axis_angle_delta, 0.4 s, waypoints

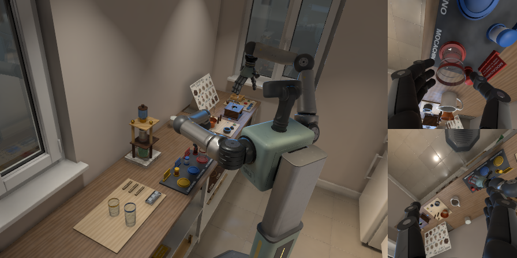R 525 -195 562, 0 0 -100, 0 100 0, 126, tips 0 -75 145, 23 74 147, 0 74 147, -23 74 147. L 611 -1 108, 17 -17 -97, 65 76 -2, 70, tips 0 44 145, 23 -43 147, 0 -44 146, -23 -42 146. Base. Camera -645 906 1198, 72 -47 -52, -50 -86 9

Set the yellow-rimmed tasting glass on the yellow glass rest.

right position: 0.0 0.0 0.0; rotation: -0.98 0.19 -0.05 0.1
left position: -1.3 4.3 3.5; rotation: 0.26 0.18 0.95 2.5; gripper: 7.5; thumb: 0.0 0.2 0.0; index: 0.0 -0.3 -0.1; middle: 0.0 -0.2 0.0; ring: 0.0 -0.3 0.0
base: 0.0 0.0 0.0
